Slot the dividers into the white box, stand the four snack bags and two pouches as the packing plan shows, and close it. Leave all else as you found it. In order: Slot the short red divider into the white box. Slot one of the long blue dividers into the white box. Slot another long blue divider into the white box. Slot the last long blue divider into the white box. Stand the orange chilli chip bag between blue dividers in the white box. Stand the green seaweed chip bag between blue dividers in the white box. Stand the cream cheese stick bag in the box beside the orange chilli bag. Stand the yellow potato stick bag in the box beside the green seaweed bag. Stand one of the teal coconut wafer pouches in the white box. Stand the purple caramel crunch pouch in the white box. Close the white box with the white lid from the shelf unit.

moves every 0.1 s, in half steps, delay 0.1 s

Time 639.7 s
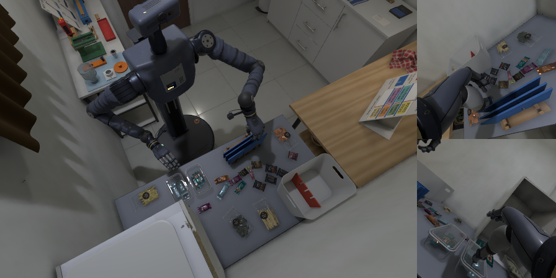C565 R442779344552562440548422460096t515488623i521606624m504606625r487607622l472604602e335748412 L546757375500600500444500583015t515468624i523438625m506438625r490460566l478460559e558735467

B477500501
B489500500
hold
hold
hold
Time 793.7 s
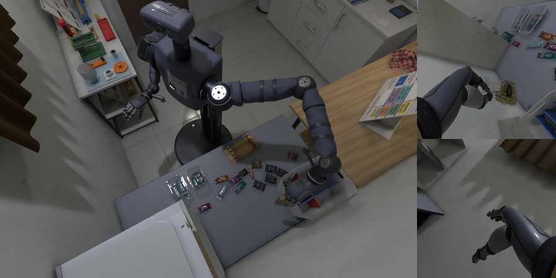C565 R379777412453562437471422445096t515488623i521606624m504606625r487607622l472604602e414736530 L587728286512593465594501534000t517460623i516445625m507455563r490457556l478459551e589676384

L602490494500488498500e503524470
L594492494500488498500t499490497e501526470
L582494494500488500500
L568496497500490498500
L552496499500494498500t498489496
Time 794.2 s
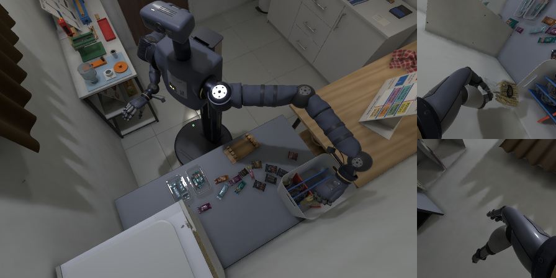C565 R379777412453562437471422445096t515488623i521606624m504606625r487607622l472604602e414736530 L610726285516593466590501543000t518460623i516445625m507455563r490457556l478459551e589681377

L536496499500496498500t498489496
L522498498500496500500
L512498500
hold
L502498500500500498500
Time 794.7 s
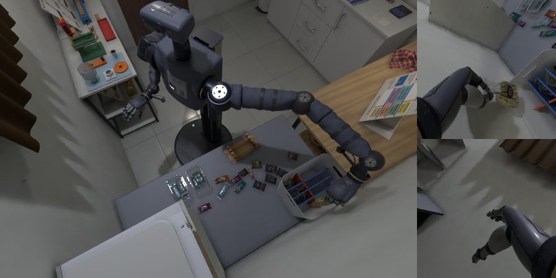C565 R379777412453562437471422445096t515488623i521606624m504606625r487607622l472604602e414736530 L619725285517593467588501547000t519460623i516445625m507455563r490457556l478459551e588682372

hold
hold
L498500500
hold
hold
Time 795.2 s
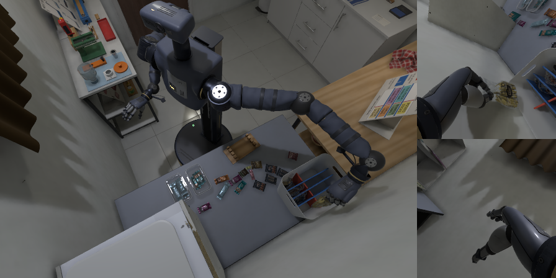C565 R379777412453562437471422445096t515488623i521606624m504606625r487607622l472604602e414736530 L619725285518593467588500547000t520460623i516445625m507455563r490457556l478459551e588682372

L500506500500494500500
L498514500500488500500
L496522502500482502500
L494530502498478502500
L494538500498472500500
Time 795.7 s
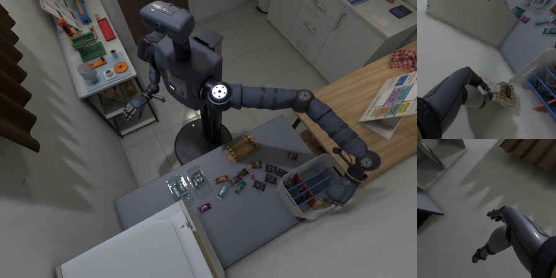C565 R379777412453562437471422445096t515488623i521606624m504606625r487607622l472604602e414736530 L619729285520593469583501556000t518460624i516445625m507455563r490457556l478459551e589683377

L494544500498466500500i503514495e503490538
L492546500498464500500e501486536
L492548500498466500500
L492546500498470500500t498489496
L494546500498476500500i501516494
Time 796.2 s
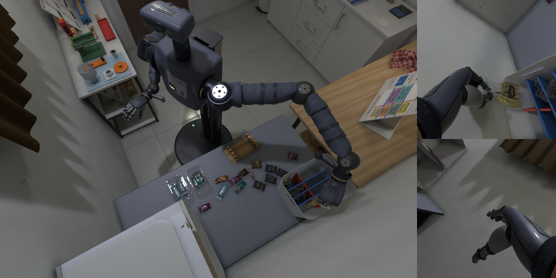C565 R379777412453562437471422445096t515488623i521606624m504606625r487607622l472604602e414736530 L618740285528592474565501576000t518460623i518444626m507455563r490457556l478459551e590681384

L498542502498482500500
L498540500500488500500
L498536500500494500500t499488496
L498534498
L500532500
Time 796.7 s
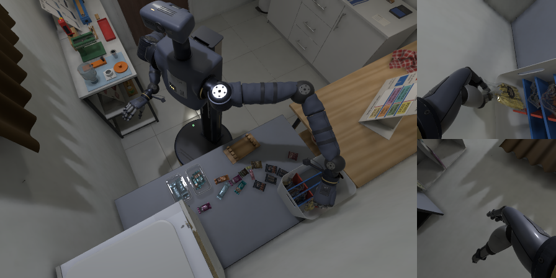C565 R379777412453562437471422445096t515488623i521606624m504606625r487607622l472604602e414736530 L617752285532592478552502585000t517460624i516444626m507455563r490457556l478459551e590682385

L502530500
L502530500i503515494
L502534498t500486495
L502538498
L502538498
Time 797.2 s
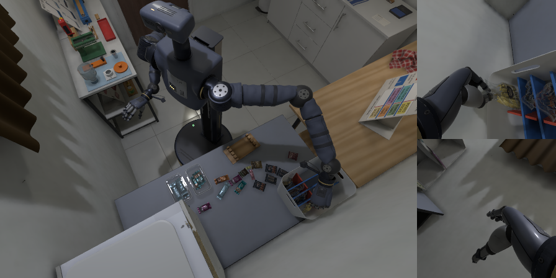C565 R379777412453562437471422445096t515488623i521606624m504606625r487607622l472604602e414736530 L618761285532592478553502585000t517461624i517445626m507455563r490457556l478459551e591688383

L502540498e500520488
L502542498
L504542498
L504542498
L504536500
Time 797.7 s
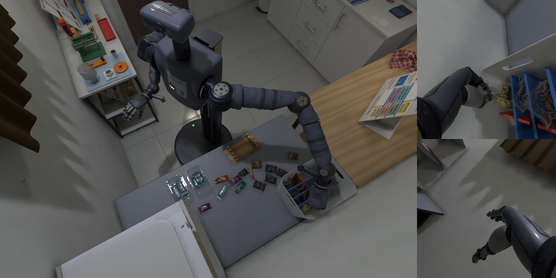C565 R379777412453562437471422445096t515488623i521606624m504606625r487607622l472604602e414736530 L618772284532592478553502585000t516462624i518446625m507455563r490457556l478459551e590695380

L502530500
L500522498
L500516498t501486495
L500508500t500495498i500504498m500500502r500501502l500501501
Lt499512500i498487501m500501507r500503504l501502506
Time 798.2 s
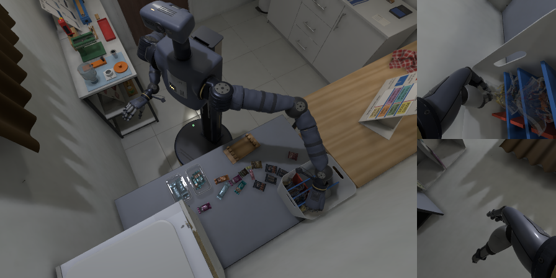C565 R379777412453562437471422445096t515488623i521606624m504606625r487607622l472604602e414736530 L619780284532592478553502585000t516462624i518447625m507455563r490457556l478459551e590702378

Lt499523500i497474501m500500508r500502508l501502505
Lt500525500i498473500m500501508r500501505
Lt500516500i499484500l500500502
Lm499501503r500500502l500500502
Li500499500
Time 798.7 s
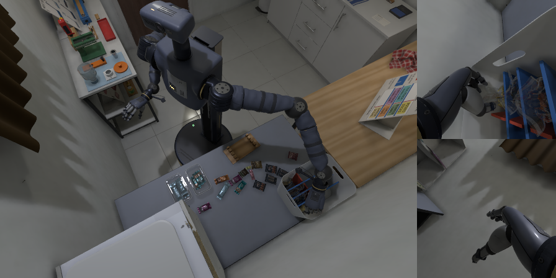C565 R379777412453562437471422445096t515488623i521606624m504606625r487607622l472604602e414736530 L619780284532592478553502585033t515486624i515420626m507457573r490459563l478461557e590702379

Lm500500501r500500502l500500502
Lr500500502
hold
Ll501500501
hold
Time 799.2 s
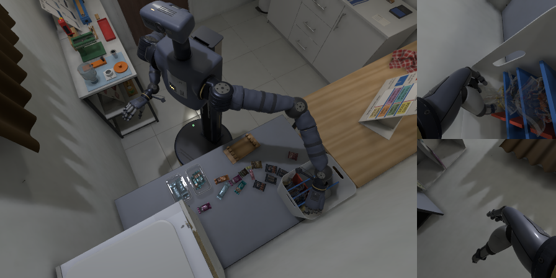C565 R379777412453562437471422445096t515488623i521606624m504606625r487607622l472604602e414736530 L619780284532592478553502585034t515487625i515420625m506457574r490459566l478461559e590702379

hold
L500468500
L500436500t500501500i500499500
Re498500500 L498412500e504436512
L494404500500502500500i500498500e502434510
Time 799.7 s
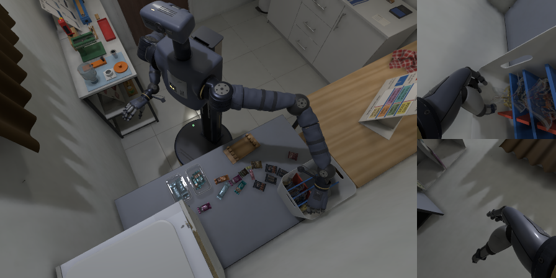C565 R379777412453562437471422445096t515488623i521606624m504606625r487607622l472604602e414736530 L619768284532592478552502585035t515488625i515419625m506457574r490459566l479461560e590693381

L482410498502506500500t500501500i500499500
L466424495502510500500
L444444489504516502500
L426462486506522502500
L408476484508526502500
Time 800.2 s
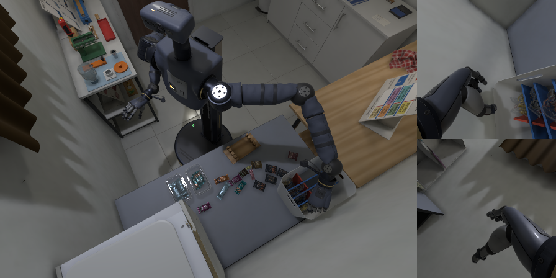C565 R379777412453562437471422445096t515488623i521606624m504606625r487607622l472604602e414736530 L610751282529593477560501580036t515488625i515418625m506457574r490459566l479461560e590682382

L400484482508528502500e494474480
L398486482508530502500
L398488484508530502500
L396488486508530500500
L396488488506530500500
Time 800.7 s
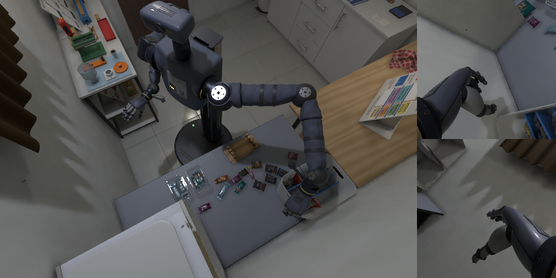C565 R379777412453562437471422445096t515488623i521606624m504606625r487607622l472604602e414736530 L582747278523595477579496561036t515488625i515418625m506457574r490459566l479461560e588677377

L396488494506530500500
L396490500508530498500
L396490502506532496500
L394490504506532496500
L394490506506532496500
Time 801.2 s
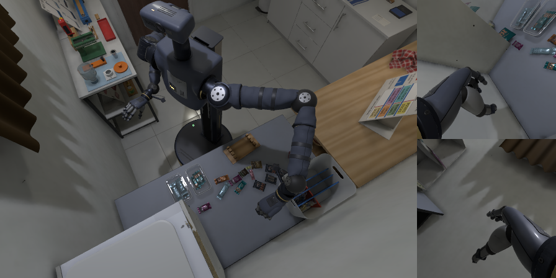C565 R379777412453562437471422445096t515488623i521606624m504606625r487607622l472604602e414736530 L554744277519595477593490535036t515488625i515418625m506457574r490459566l479461560e586675368

L394492506506532496500
L396492510506534496500
L396490516504534494500
L398488522502534492500
L399488526502534492500
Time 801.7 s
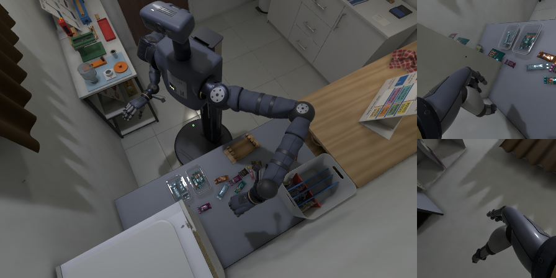C565 R379777412453562437471422445096t515488623i521606624m504606625r487607622l472604602e414736530 L523741280517595475599483502036t515488625i515418625m506457574r490459566l479461560e582677354

L399488528502536492500
L399488530500536490500
L403488532498534490500
L407486534498534490500
L411486538496534490500
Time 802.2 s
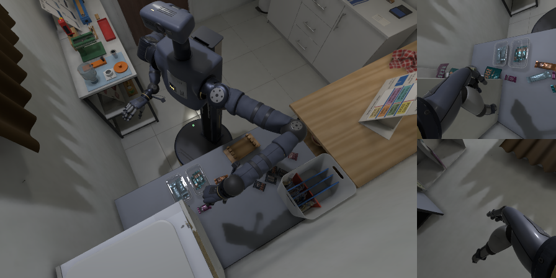C565 R379777412453562437471422445096t515488623i521606624m504606625r487607622l472604602e414736530 L497737288517594470592474470036t515488625i515418625m506457574r490459566l479461560e574687338

L415486540492534490500
L417484542492534490500
L419484542490534490500
L423486542488534490500
L427484542486534490500
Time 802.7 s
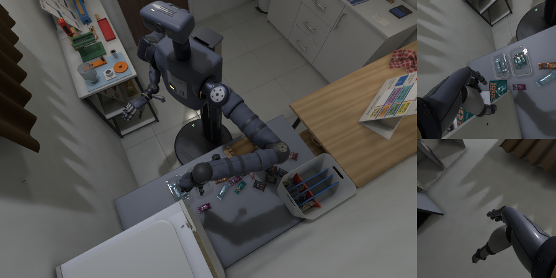C565 R379777412453562437471422445096t515488623i521606624m504606625r487607622l472604602e414736530 L475733299514589456575462446036t515488625i515418625m506457574r490459566l479461560e558699323

L429484543486532490500
L431484543484530492500
L435486541482530494500
L439486539480530494500e427506469
L441490535478530496500
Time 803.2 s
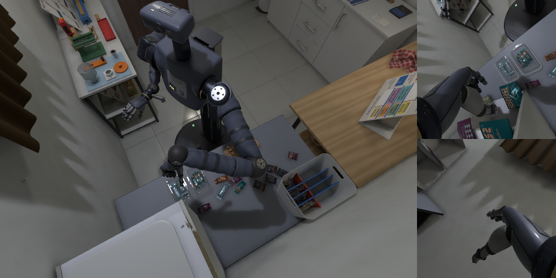C565 R379777412453562437471422445096t515488623i521606624m504606625r487607622l472604602e414736530 L456729309505580440555448435036t515488625i515418625m506457574r490459566l479461560e536705312

L443492533476528500500
L447496531476528502500
L451498527478526500500
L464498521484520500500
L478498512490512502500
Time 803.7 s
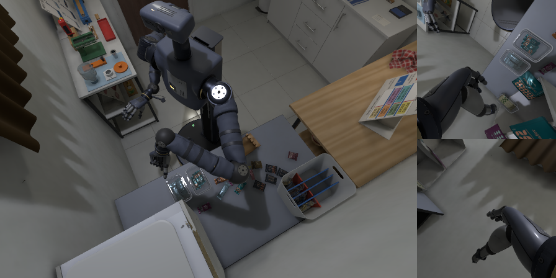C565 R379777412453562437471422445096t515488623i521606624m504606625r487607622l472604602e414736530 L443727316490567426540435435036t515488625i515418625m506457574r490459566l479461560e523706308

L492500504494506502500
L498500502
hold
hold
hold
Lt500503500i500496500
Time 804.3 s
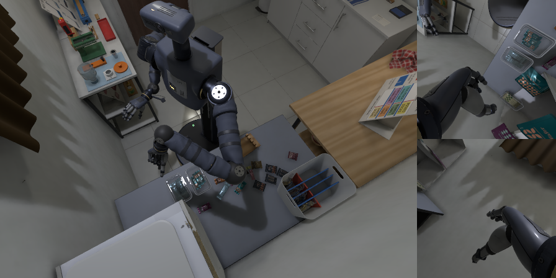C565 R379777412453562437471422445096t515488623i521606624m504606625r487607622l472604602e414736530 L441727317486564424538433436036t515488625i515418625m506457574r490459566l479461560e520706308

Lt500510501i500489501
Lt500518500i500483500
Lt500520498i500482498
Li501488497
hold
hold
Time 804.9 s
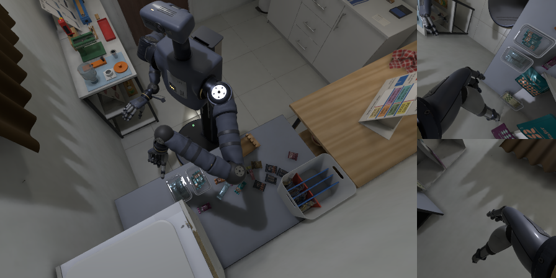C565 R379777412453562437471422445096t515488623i521606624m504606625r487607622l472604602e414736530 L441727317486564424538433436068t514510624i515397624m506457574r490459566l479461560e520706308

Li500499500
hold
B500500497
B500500490
B500500478
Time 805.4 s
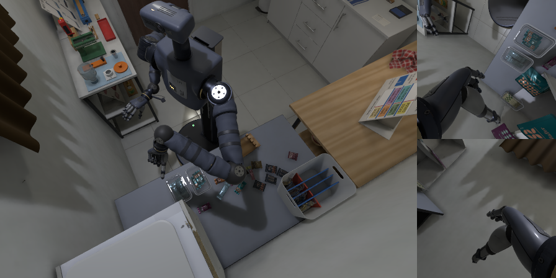C565 R379777412453562437471422445096t515488623i521606624m504606625r487607622l472604602e414736530 L440727317486564425538433436071t515512623i516394624m506457574r490459566l479461560e520706308

B500500465
R498500502 B500500454
L496500502 B500500445
R500500502 B500500438
B500500431
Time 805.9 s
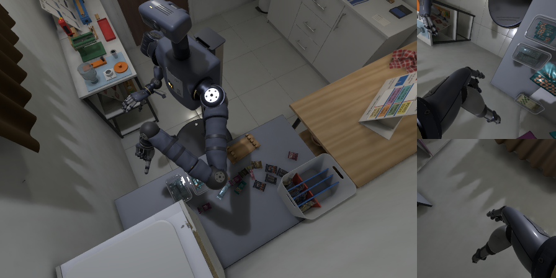C565 R376777431442562447461422451096t515488623i521606624m504606625r487607622l472604602e432736540 L418727326472564428525433430071t515512623i516394624m506457574r490459566l479461560e495706302

B500500426
B500500422
R500500502 B500500421
B500500421
B500500424
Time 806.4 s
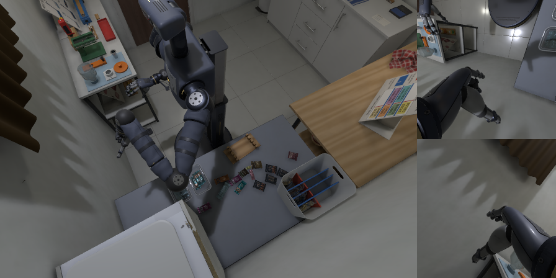C565 R378777459429562466449422464096t515488623i521606624m504606625r487607622l472604602e463736548 L389727347453564439504433426071t515512623i516394624m506457574r490459566l479461560e455706302

B500500428
B500500434
B500500441
B500500450
R500500498 B500500460
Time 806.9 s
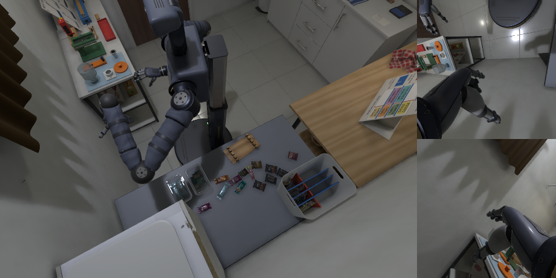C565 R386777482423562483442422477096t515488623i521606624m504606625r487607622l472604602e489736548 L370727370440564452487433427071t515512623i516394624m506457574r490459566l479461560e424706311

B500500471
L502500498 B500500483
R498498498 L502500496 B502500494
B511500500
R498500498 B526500501
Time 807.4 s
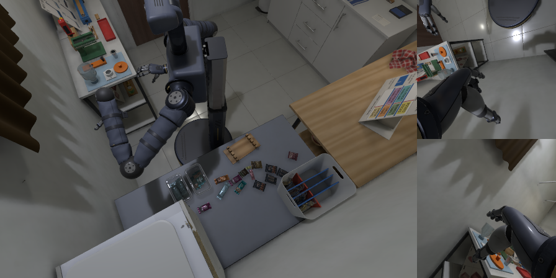C565 R388777487422562488441422481096t515488623i521606624m504606625r487607622l472604602e495736547 L366727375437564455483433428071t515512623i516394624m506457574r490459566l479461560e417706314

B541500501
B551500500
B555500500
B553500500
B545500500
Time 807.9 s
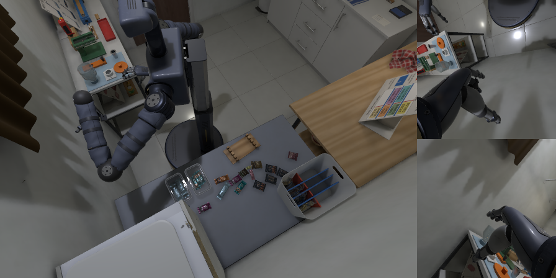C565 R363777484423562488441422481096t515488623i521606624m504606625r487607622l472604602e474736544 L341727372438564455483433428071t515512623i516394624m506457574r490459566l479461560e395706311

B532500500
B516500500
B504500503
B499500509
B499500518
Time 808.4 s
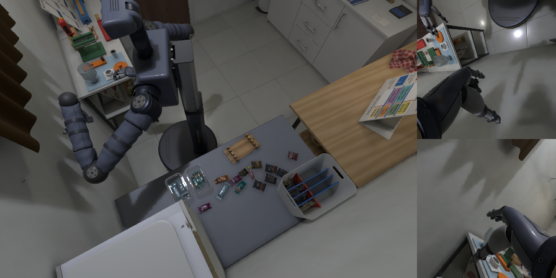C565 R352777482423562487441422480096t515488623i521606624m504606625r487607622l472604602e459736543 L331727371438564455483433428071t515512623i516394624m506457574r490459566l479461560e381706310

B499500526
L494502496 B500500534
R498500498 B500500541
B500500548
L504498500 B500500554
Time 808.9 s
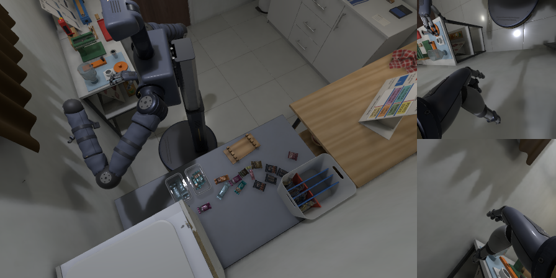C565 R347777471425562478443422473096t515488623i521606624m504606625r487607622l472604602e448736544 L339727358443564448492433426071t515512623i516394624m506457574r490459566l479461560e395706304

B500500560
B500500565
B500500570
R500500498 L502500500500498500500 B500500574
B500500578
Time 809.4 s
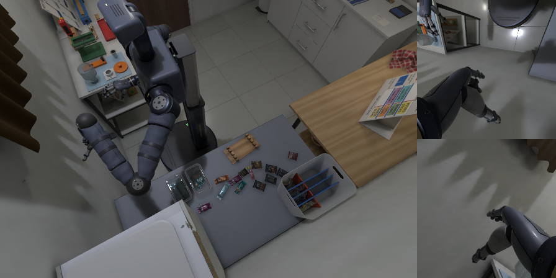C565 R341777445433562459453422460096t515488623i521606624m504606625r487607622l472604602e417736542 L363727334460564435512433427071t515512623i516394624m506457574r490459566l479461560e433706297

L502500500 B500500580
B500500582
B500500584
B500500585
B500500585
